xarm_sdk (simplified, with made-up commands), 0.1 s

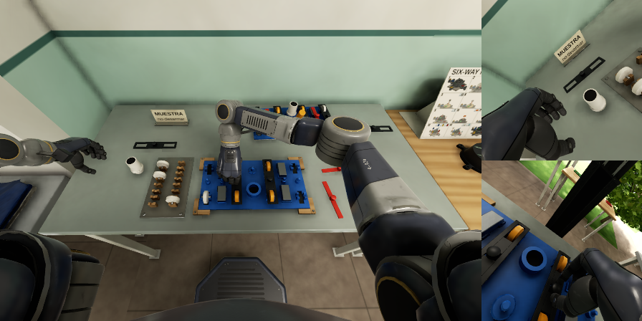R 414 20 887, 1 0 -100, -100 2 -1, 7, tips 15 28 125, 16 56 126, 7 44 66, -10 42 59, -22 41 53. L 433 473 957, 0 0 -100, -100 8 0, 40, tips 15 -19 125, 21 -74 125, 4 -75 125, -13 -75 122, -28 -76 109. Base. Head 0 55. Camera 106 2 1446, 57 0 -82, 0 -100 0
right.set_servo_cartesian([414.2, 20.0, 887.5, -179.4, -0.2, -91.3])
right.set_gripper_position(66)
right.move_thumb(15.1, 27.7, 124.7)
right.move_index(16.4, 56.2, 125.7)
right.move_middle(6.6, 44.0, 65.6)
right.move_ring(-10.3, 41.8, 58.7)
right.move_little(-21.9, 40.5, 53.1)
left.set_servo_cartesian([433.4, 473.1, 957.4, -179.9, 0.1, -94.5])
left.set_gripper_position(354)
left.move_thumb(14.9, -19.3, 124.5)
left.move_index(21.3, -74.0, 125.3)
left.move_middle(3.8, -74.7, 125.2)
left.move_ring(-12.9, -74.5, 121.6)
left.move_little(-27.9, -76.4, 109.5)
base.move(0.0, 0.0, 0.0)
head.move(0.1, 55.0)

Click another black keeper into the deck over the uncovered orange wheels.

right.set_servo_cartesian([414.4, 20.0, 887.0, -178.9, -0.7, -91.3])
right.set_gripper_position(86)
right.move_thumb(15.1, 25.7, 124.7)
right.move_index(16.4, 58.2, 125.7)
right.move_middle(6.6, 43.9, 66.1)
right.move_ring(-10.4, 41.9, 58.6)
right.move_little(-21.4, 40.6, 53.8)
left.set_servo_cartesian([428.4, 461.2, 956.4, -179.9, 0.0, -103.5])
left.set_gripper_position(357)
left.move_thumb(15.1, -19.0, 123.7)
left.move_index(21.3, -73.9, 125.3)
left.move_middle(3.8, -74.7, 125.1)
left.move_ring(-12.8, -74.6, 121.6)
left.move_little(-27.7, -75.6, 109.2)
base.move(0.1, 0.0, 0.0)
head.move(0.0, 54.9)
